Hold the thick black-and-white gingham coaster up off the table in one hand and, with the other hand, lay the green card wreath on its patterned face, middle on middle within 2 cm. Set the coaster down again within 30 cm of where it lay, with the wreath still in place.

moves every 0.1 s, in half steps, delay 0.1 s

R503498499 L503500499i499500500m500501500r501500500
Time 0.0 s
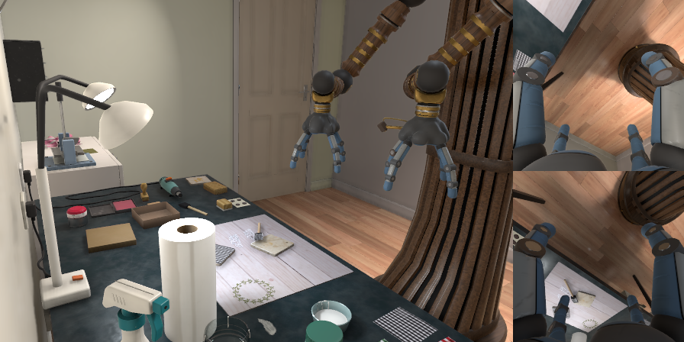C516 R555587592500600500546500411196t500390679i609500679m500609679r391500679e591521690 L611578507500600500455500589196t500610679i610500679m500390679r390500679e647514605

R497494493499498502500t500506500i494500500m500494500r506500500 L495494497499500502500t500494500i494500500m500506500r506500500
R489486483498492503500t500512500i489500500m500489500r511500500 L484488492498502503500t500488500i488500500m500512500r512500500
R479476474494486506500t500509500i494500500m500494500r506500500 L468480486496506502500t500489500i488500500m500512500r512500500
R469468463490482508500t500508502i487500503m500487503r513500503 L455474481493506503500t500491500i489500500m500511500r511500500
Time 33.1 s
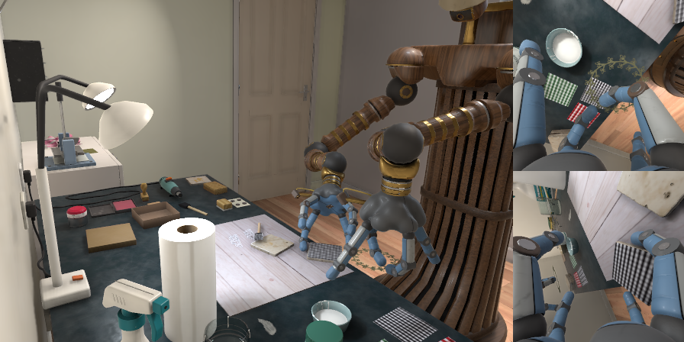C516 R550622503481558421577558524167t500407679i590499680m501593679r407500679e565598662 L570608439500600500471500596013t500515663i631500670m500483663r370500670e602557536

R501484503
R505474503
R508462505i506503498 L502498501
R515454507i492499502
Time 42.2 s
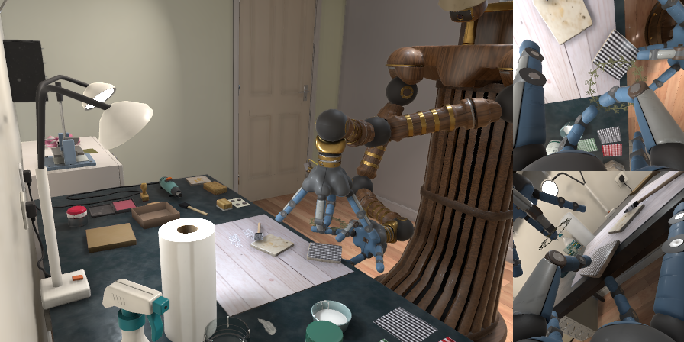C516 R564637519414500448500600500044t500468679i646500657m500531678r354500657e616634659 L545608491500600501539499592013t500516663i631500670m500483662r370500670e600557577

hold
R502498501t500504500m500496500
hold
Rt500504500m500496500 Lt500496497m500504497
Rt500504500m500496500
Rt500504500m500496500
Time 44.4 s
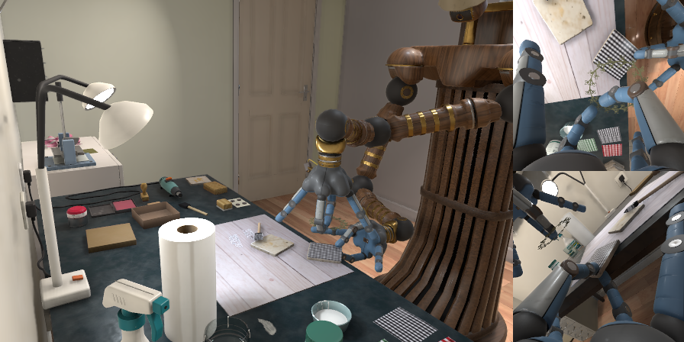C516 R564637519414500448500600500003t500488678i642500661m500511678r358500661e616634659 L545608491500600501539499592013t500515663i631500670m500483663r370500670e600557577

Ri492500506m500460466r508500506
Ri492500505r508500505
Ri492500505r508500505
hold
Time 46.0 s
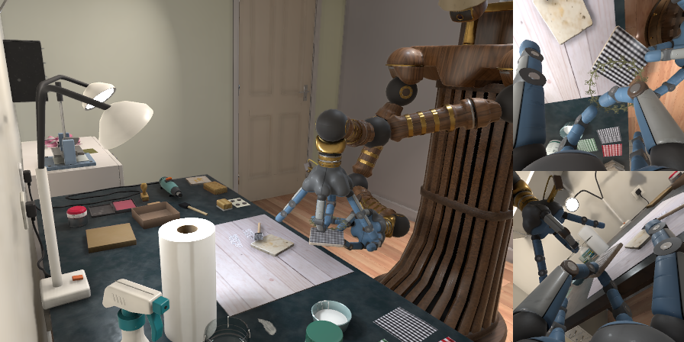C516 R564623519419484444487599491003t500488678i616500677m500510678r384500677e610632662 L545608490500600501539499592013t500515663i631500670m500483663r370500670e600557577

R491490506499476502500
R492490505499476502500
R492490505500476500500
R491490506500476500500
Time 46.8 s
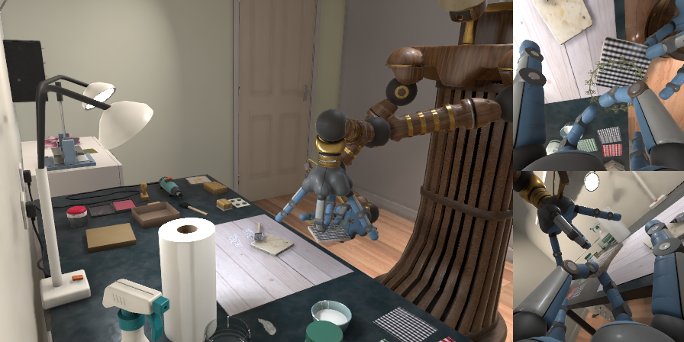C516 R561620520446483418491599486003t500488678i615500677m500510678r385500677e588620681 L545608491500600500539499592013t500515663i631500670m500483663r370500670e600557577

R493490503500478500500t500530478m500462469
R491488499500484500500
R494484491499490502500
R496484488
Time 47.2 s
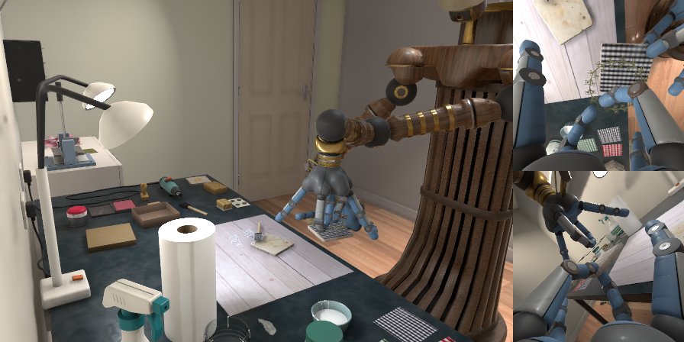C516 R559618521459483410494599484003t500488678i615500677m500510678r385500677e579612686 L545608491500600500539499592013t500515663i631500670m500483663r370500670e600557577

R500490493
hold
hold
hold
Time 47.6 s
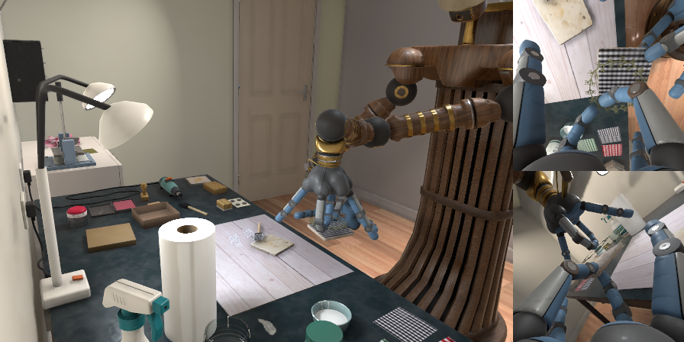C516 R559616519461483410493599484003t500488678i615500677m500510678r385500677e578611685 L545608491500600500539499592013t500515663i631500670m500483663r370500670e600557577

L506508502
L509516504e502504504
R503496499 L508520505
L508518505
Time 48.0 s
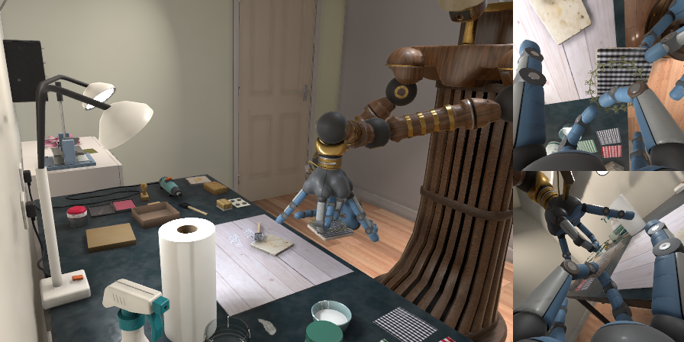C516 R559616519461483410493599484003t500488678i615500677m500510678r385500677e578611685 L546610491501600501539499592013t500515663i631500670m500483663r370500670e600557578

L509518508
L508510510
L508506510
L507504507
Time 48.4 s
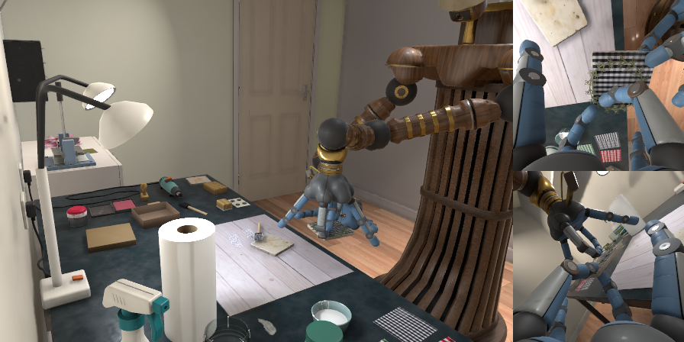C516 R559616519461483410493599484003t500488678i615500677m500510678r385500677e578611685 L547614493500600500539499592013t500515663i631500670m500483663r370500670e601560581

Rt500530477m500463470
hold
hold
hold
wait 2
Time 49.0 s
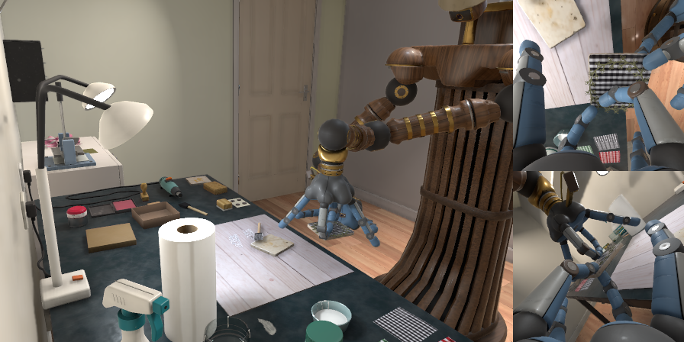C516 R559616519461483410493599484003t500488678i615500677m500510678r385500677e578611685 L548614494500600500539499592013t500515663i631500670m500483663r370500670e602561581

hold
Lt500498499m500502499r499500499
Lt500501500i501500500m500501500r499500500
Lm500499500
Lt500502500m500498500r499500499
Lt500505500i503500498m500496500r496500498
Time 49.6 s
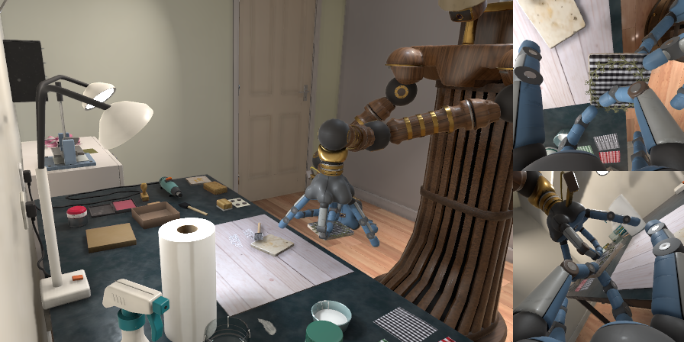C516 R559616519461483410493599484003t500488678i615500677m500510678r385500677e578611685 L548614494500600500539499592014t500516663i631500670m500483663r370500670e602561581

Lt500509500i509500494m500492500r491500493
Lt500507500i511500492m500494500r489500491
Lr494500495
Li506500495
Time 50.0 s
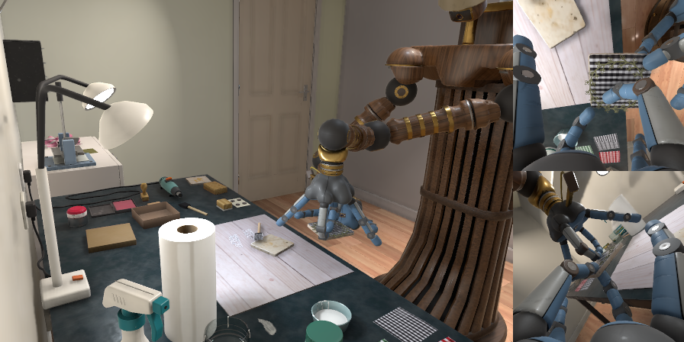C516 R559616519461483410493599484003t500488678i615500677m500510678r385500677e578611685 L548614494500600500539499592029t500524663i640500663m500476663r365500667e602561581

Li505500496r494500495
Lr495500496
Rt500531476m500464471 Li502500498r495500496
Lr495500496
Lr495500496
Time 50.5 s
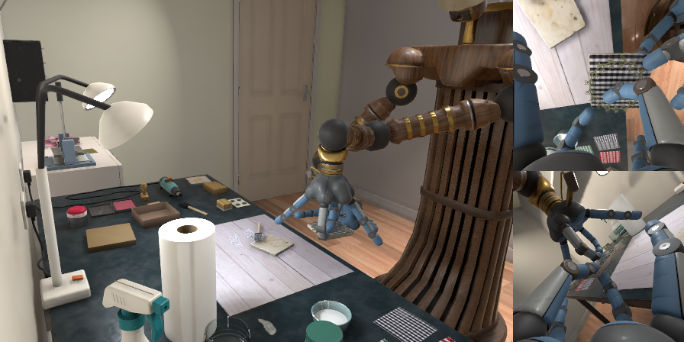C516 R559616519461483410493599484003t500488678i615500677m500510678r385500677e578611685 L548614494500600500539499592030t500524663i644500660m500475663r362500665e602561581

L503492499i503500497r495500496
L503482499r495500496
L502470497r495500496e493476496
L500460493e489456498
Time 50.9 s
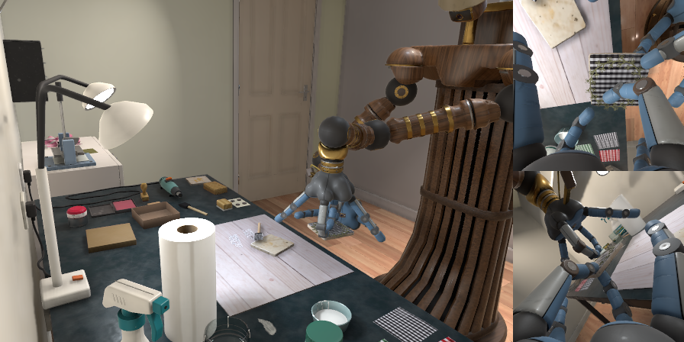C516 R559616519461483410493599484003t500488678i615500677m500510678r385500677e578611685 L548612494500600500539499592030t500524663i643500660m500475663r357500660e602560581

L500452486e486448489
L501444477500500500500r498500498e486456474
L507446459e487464461
L519454441e487458451
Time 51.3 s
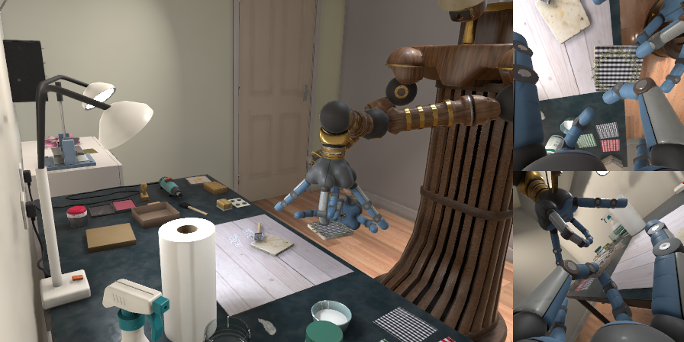C516 R559616519461483410493599484003t500488678i615500677m500510678r385500677e578611685 L547601490500600500539500592030t500524663i643500660m500475663r356500659e599550580

L530462429e487450446
L532468425e491460441
L531472430
L528474439
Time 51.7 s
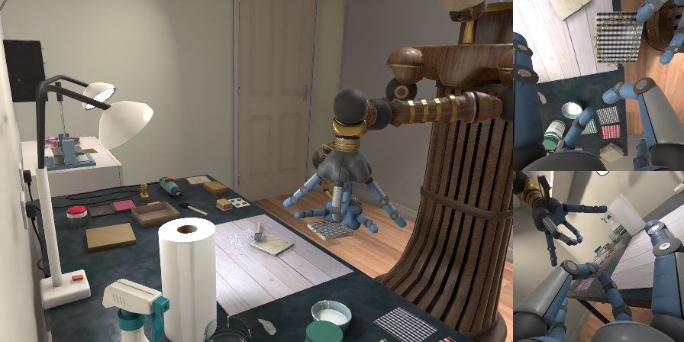C516 R559616519461483410493599484003t500488678i615500677m500510678r385500677e578611685 L553593474500600501539499592030t500524663i643500660m500475663r356500659e596540569

L523480453
L516486468
L510490480
hold
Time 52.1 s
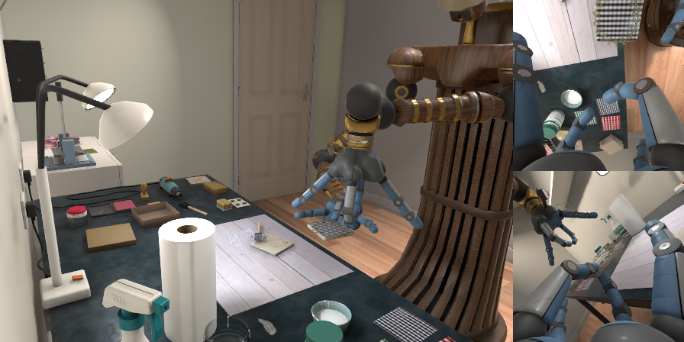C516 R559616519461483410493599484003t500488678i615500677m500510678r385500677e578611685 L557590465500600501540499592030t500524663i643500660m500475663r356500659e596538560

hold
hold
Rm500464472
R503498499499502502500 L507498493
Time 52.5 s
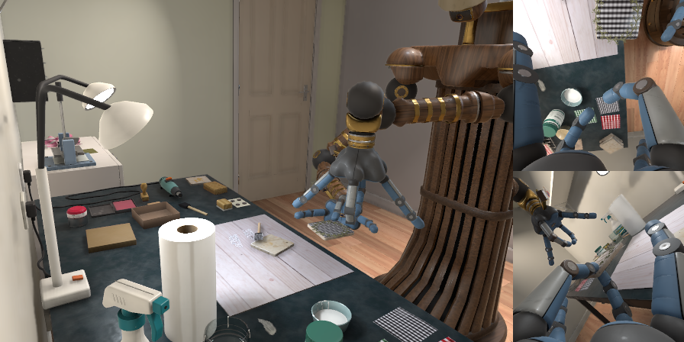C516 R559616519461483410493599484003t500488678i615500677m500510678r385500677e578611685 L557589464500600500539500592030t500524663i643500660m500475663r356500659e596538559

R504500501499506502500 L515496481
R507502500499512502500 L526496464e502494468
R508504498500518500500 L534494448e503492454
R509504497500522500500 L541492436e505494441
